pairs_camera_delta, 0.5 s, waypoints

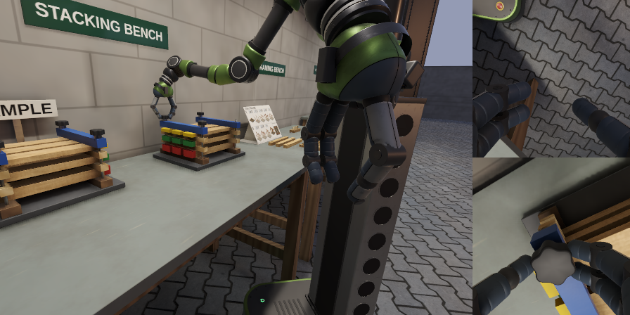R -341 -199 1176, -3 96 28, 83 -13 54, 29, tips 0 -23 145, 12 23 146, -12 24 147. L 116 24 276, -4 96 28, 26 28 -92, 37, tips 0 28 145, 12 -26 146, -12 -27 147. Base. Camera 354, 4 -96 -28

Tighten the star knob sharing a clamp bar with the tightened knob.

R: position x=+0 y=-1 z=+0 rotation rx=-0.6 ry=+13.3 rz=+4.2 grip=-15 thumb thumb_x=+0 thumb_y=+19 thumb_z=-7 index index_x=+0 index_y=-14 index_z=-4 middle middle_x=+0 middle_y=-18 middle_z=-6 | L: position x=+0 y=+0 z=+0 grip=+1 thumb thumb_x=+0 thumb_y=+0 thumb_z=+0 index index_x=+0 index_y=+1 index_z=+0 middle middle_x=+0 middle_y=+0 middle_z=+0 | base forward=+0 left=+0 turn_left=+0.0
